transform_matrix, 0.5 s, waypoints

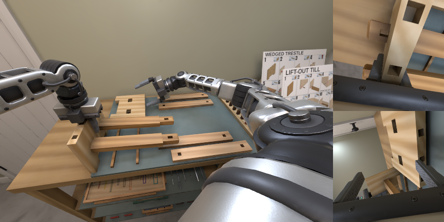R 572 -315 117, 51 78 -37, -20 -31 -93, 108. L 504 -51 123, 2 2 -100, -54 -84 -3, 22. Base. Camera 104 -56 459, 57 -51 -64, -66 -75 0
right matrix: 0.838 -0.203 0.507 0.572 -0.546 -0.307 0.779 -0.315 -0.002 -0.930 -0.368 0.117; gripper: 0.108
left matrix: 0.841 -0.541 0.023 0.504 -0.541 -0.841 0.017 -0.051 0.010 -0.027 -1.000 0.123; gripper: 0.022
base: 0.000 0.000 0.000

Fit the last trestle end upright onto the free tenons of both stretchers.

right matrix: 0.839 -0.201 0.506 0.572 -0.545 -0.321 0.775 -0.308 0.006 -0.926 -0.379 0.075
left matrix: 0.843 -0.538 0.012 0.504 -0.538 -0.843 0.007 -0.051 0.006 -0.012 -1.000 0.123; gripper: 0.010
